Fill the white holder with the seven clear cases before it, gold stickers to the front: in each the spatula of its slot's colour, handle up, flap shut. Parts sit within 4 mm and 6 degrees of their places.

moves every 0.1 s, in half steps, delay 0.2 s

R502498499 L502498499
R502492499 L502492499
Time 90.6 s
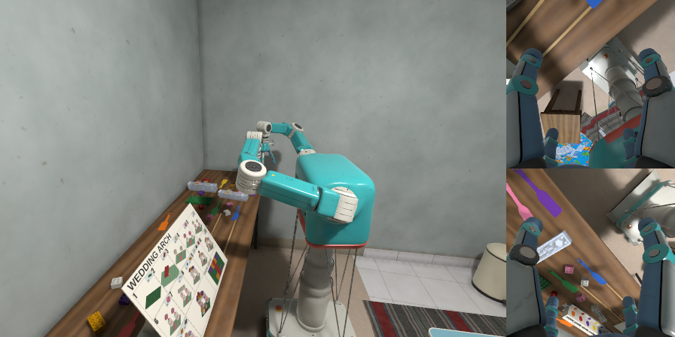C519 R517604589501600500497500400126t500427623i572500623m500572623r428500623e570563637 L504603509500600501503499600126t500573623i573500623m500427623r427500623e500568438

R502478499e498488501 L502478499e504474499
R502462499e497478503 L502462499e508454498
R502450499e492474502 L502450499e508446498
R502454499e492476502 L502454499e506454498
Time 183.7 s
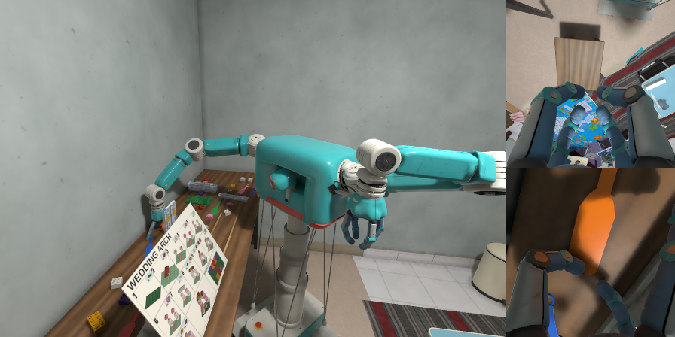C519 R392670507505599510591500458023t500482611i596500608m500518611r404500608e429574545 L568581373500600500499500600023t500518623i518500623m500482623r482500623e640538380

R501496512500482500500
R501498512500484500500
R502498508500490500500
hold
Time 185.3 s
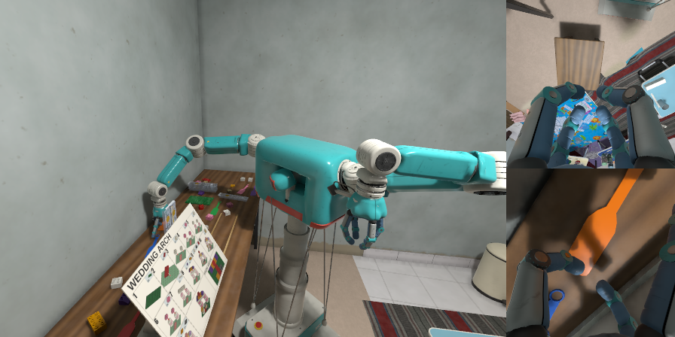C519 R392666510502599511598500481023t500482611i596500608m500518611r404500608e429571549 L568581373500600500499500600023t500518623i518500623m500482623r482500623e640538380

R514426469482476503500
R510448476485482500500
R505472486492490500500
hold
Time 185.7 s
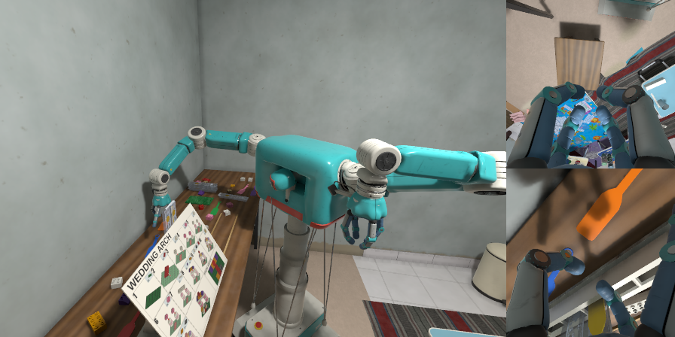C519 R395650504499600500600501496023t500482611i596500608m500518611r404500608e429561556 L568581373500600500499500600023t500518623i518500623m500482623r482500623e640538380

R502496499
hold
R499500498
R493520483
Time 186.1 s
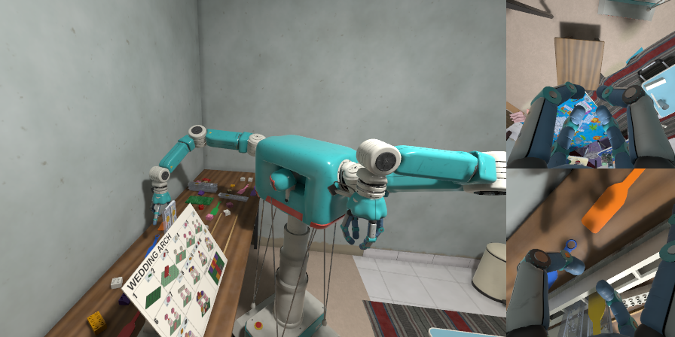C519 R395648503499600497600501499023t500482611i596500608m500518611r404500608e430559558 L568581373500600500499500600023t500518623i518500623m500482623r482500623e640538380

R489544466e493530450
R482566449
R478578442500502500500
R484574457
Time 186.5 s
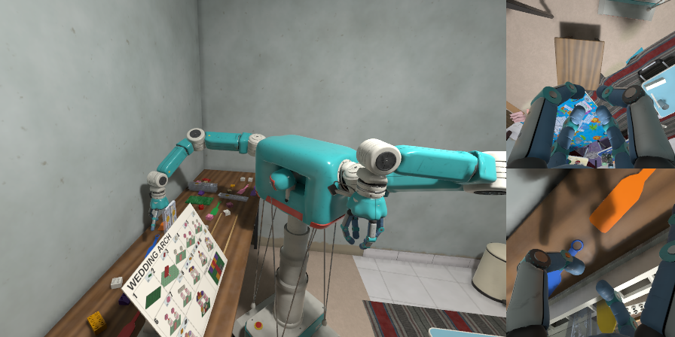C519 R393655497500600497600500499023t500482611i596500608m500518611r404500608e429563552 L568581373500600500499500600023t500518623i518500623m500482623r482500623e640538380

R492560479
R496540495
R500522500
R500508500
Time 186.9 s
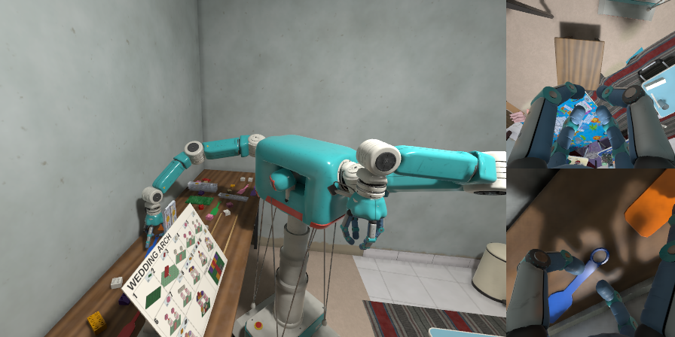C519 R390670489500600497600500498023t500482611i596500608m500518611r404500608e429576539 L568581373500600500499500600023t500518623i518500623m500482623r482500623e640538380

Ri499500501
hold
hold
R501502502
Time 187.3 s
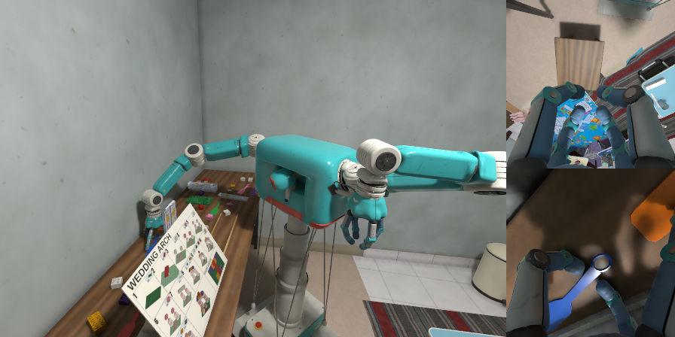C519 R390672489500600497600500498023t500482611i597500607m500518611r404500608e430579537 L568581373500600500499500600023t500518623i518500623m500482623r482500623e640538380

R501506502
Ri498500502
hold
Ri497500503
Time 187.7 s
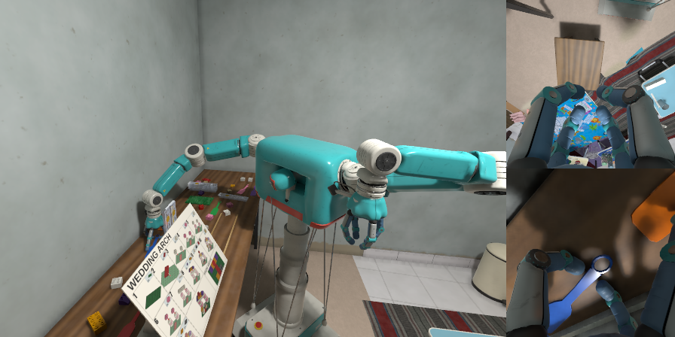C519 R390673489499600498600501498023t500482611i598500607m500518611r404500608e430579537 L568581373500600500499500600023t500518623i518500623m500482623r482500623e640538380

Ri496500504
Rt500499500m500500501
Rt500505500i497500503m500496500
R502502501500500500500i498500502
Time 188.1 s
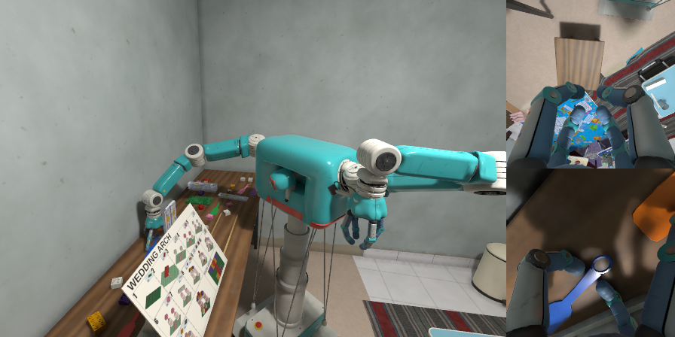C519 R390673489499600498600501498023t500482611i598500607m500518611r404500608e430580537 L568581373500600500499500600023t500518623i518500623m500482623r482500623e640538380

R502502501502500499500m500495500
Rt500504500m500496500
Rt500504501m500496501
Rt500502501m500498501
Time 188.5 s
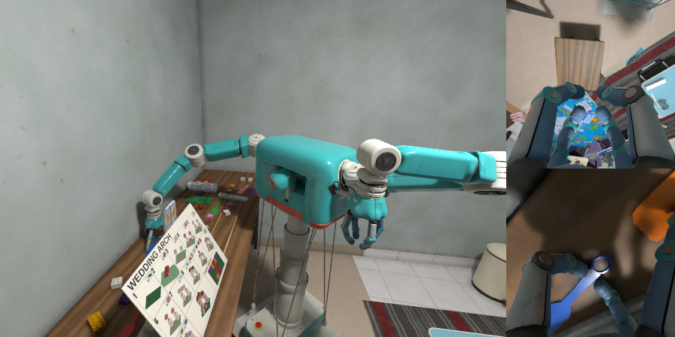C519 R390673490500600499600500498014t500487611i598500607m500514610r404500608e430580536 L568581373500600500499500600023t500518623i518500623m500482623r482500623e640538380

Rt500501498i498500502m500496497r501500501
Rt500502497i497500503m500495496r504500503
R502496499t500504497i496500504m500493496r504500504
R502478499498500499500i495500504r504500504
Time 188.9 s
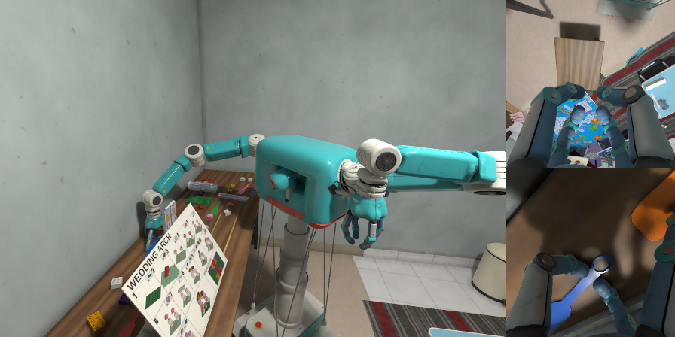C519 R390673489500600499600500498012t500488611i597500608m500513611r404500609e430579536 L568581373500600500499500600023t500518623i518500623m500482623r482500623e640538380

R502462499i495500505m500493497r505500504
R501454498502498501500
R501450496511496501500t500505497i495500504m500492495r502500502
R504446491523492502500t500506496i495500504m500491494r499500500
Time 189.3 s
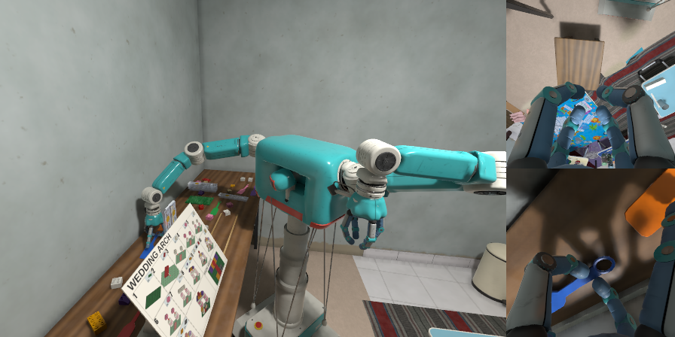C519 R390666489500600499600500499010t500488611i592500612m500512611r411500615e429575538 L568581373500600500499500600023t500518623i518500623m500482623r482500623e640538380

R503440487538488502500t500507495i495500504m500490493r499500499
R504434484546486502500
R506420484544484502500t500508495m500488492r502500502
R504400484536486503500t500508494m500487491r505500503
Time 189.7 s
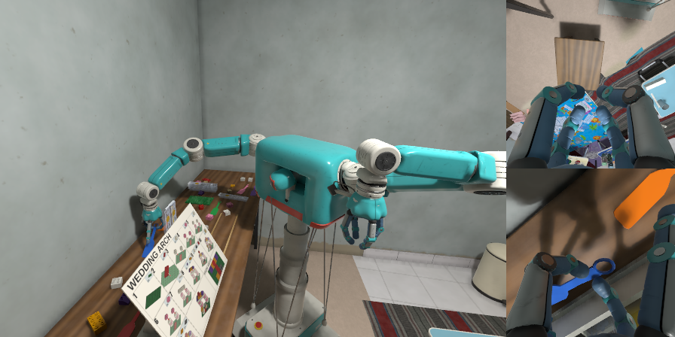C519 R390656487498598520600501506010t500488611i588500615m500512611r412500615e430570531 L568581373500600500499500600023t500518623i518500623m500482623r482500623e640538380

R503382487526484503500
R504374491518470504500t500509493i499500501r504500503
R503370495511460503500r505500503
R503370497509456504500
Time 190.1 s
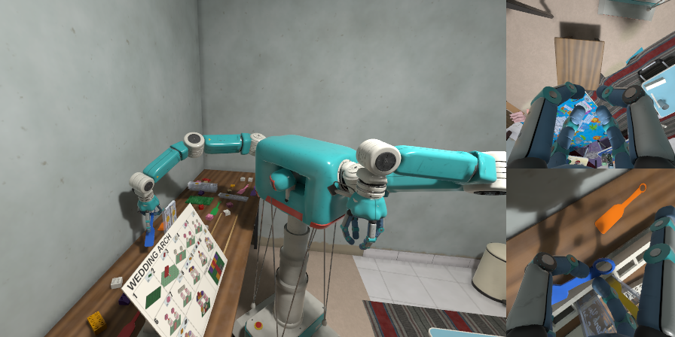C519 R390633484492590542598500519010t500489611i587500616m500512611r416500618e433561519 L568581373500600500499500600023t500518623i518500623m500482623r482500623e640538380

R503368497507452504500i499500501m500487490r501500500e511412526
R503370495507452504500r501500500e518416526
R506372492507454504500
R513380488505454505500r503500501
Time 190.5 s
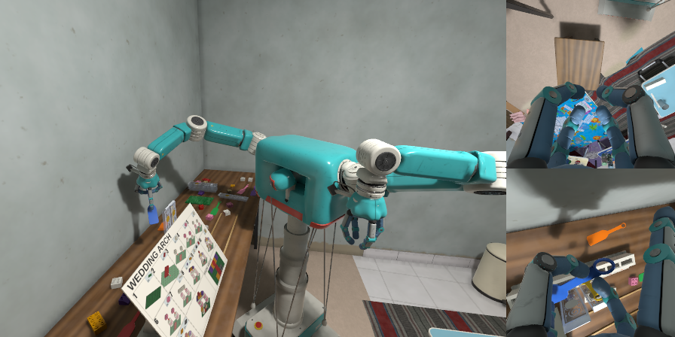C519 R390605483474587542586501552010t500489611i586500617m500512611r420500620e434542524 L568581373500600500499500600023t500518623i518500623m500482623r482500623e640538380

R529390484504454505500
R554408479506454507500r504500502
R578428473504454507500
R599446467504456507500
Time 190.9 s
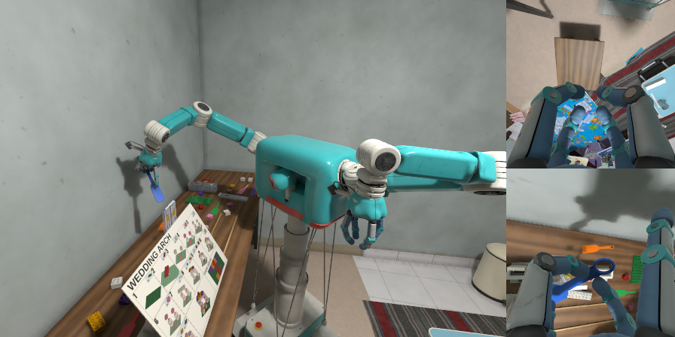C519 R394580480457584533563501578010t500489611i584500618m500512611r422500621e439527530 L568581373500600500499500600023t500518623i518500623m500482623r482500623e640538380

R612456463504456507500
R615460465504458505500
R607464467502460506500e528462496
R582472475501470504500
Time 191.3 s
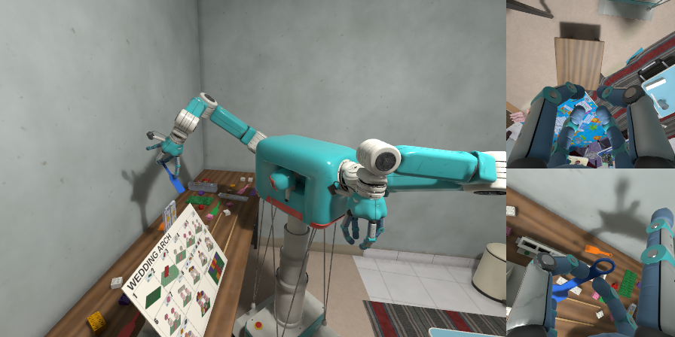C519 R415569472444580519533501595010t500489611i584500618m500512611r424500622e444518534 L568581373500600500499500600023t500518623i518500623m500482623r482500623e640538380

R553480483502480501500
R525492493
R506496498500498500500
hold
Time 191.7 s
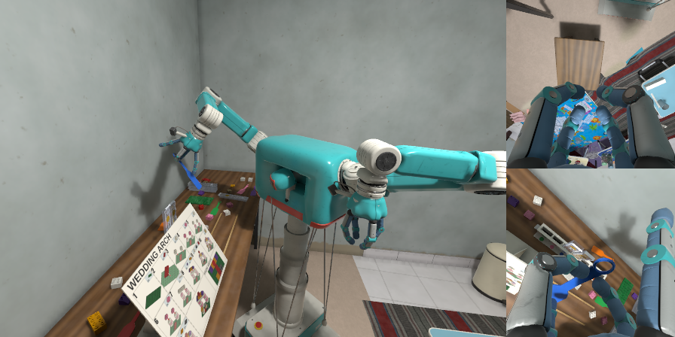C519 R431564466439579508513500599010t500489611i584500618m500512611r424500622e449511533 L568581373500600500499500600023t500518623i518500623m500482623r482500623e640538380

hold
R482502509502500516500
R459510517504502536500
R438524525507504556500
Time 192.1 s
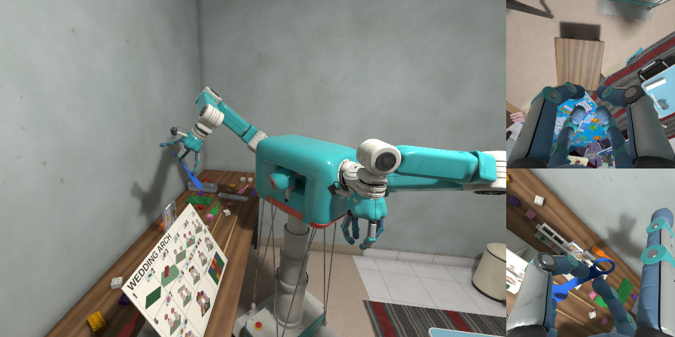C519 R430564466438578508513500599010t500489611i584500618m500512611r424500622e449511533 L568581373500600500499500600023t500518623i518500623m500482623r482500623e640538380

R429540528510504568500
R436560524510502568500
R453572517508500558500
R475564509504500536500e491542444
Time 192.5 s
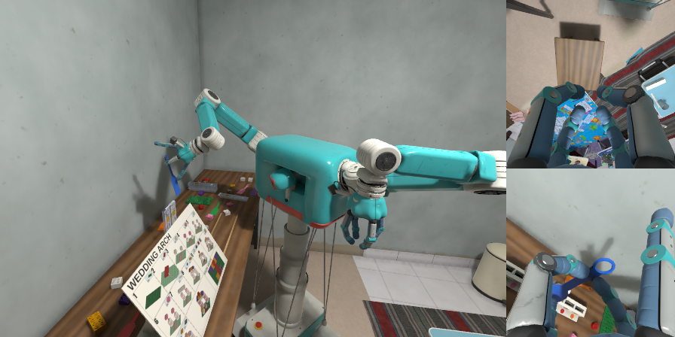C519 R416570472411544514515499599010t500489611i584500618m500512611r425500622e448513529 L568581373500600500499500600023t500518623i518500623m500482623r482500623e640538380

R493548504501500518500
R501524502
R501506502
hold
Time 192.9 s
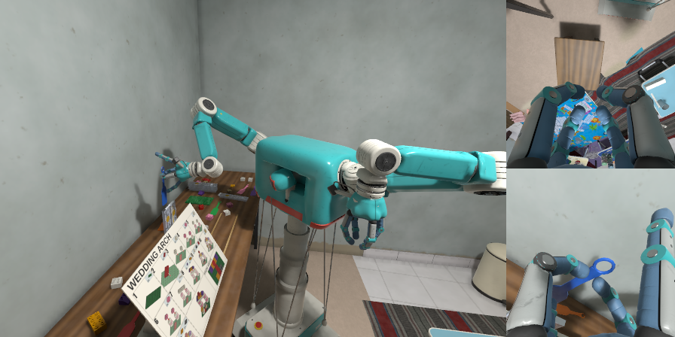C519 R411583474403521514515500599010t500489611i584500618m500512611r425500622e446522518 L568581373500600500499500600023t500518623i518500623m500482623r482500623e640538380

hold
R502506501
R504516501
R502522501501500498500
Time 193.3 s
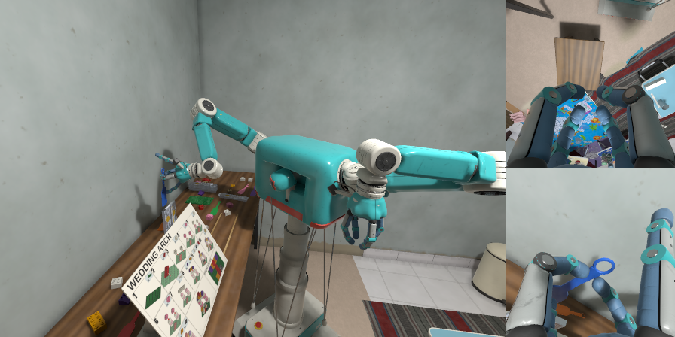C519 R411583474403521514515500599010t500489611i584500618m500512611r425500622e445523518 L568581373500600500499500600023t500518623i518500623m500482623r482500623e640538380

R500522500
R500526500499500498500
R498528501499500498500
R499516502499500498500
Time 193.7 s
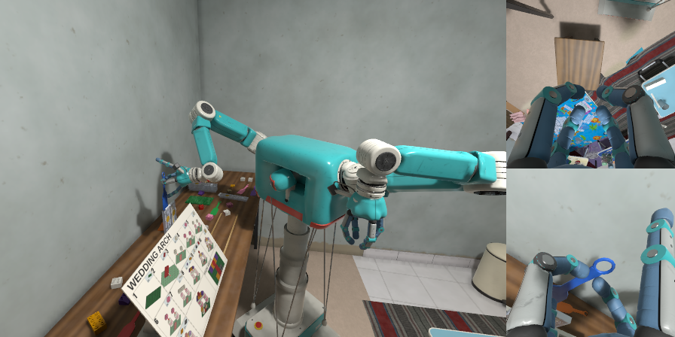C519 R411589474404522514515499599010t500489611i584500618m500512611r425500622e444526516 L568581373500600500499500600023t500518623i518500623m500482623r482500623e640538380

R501504502
hold
hold
R498518501499500498500
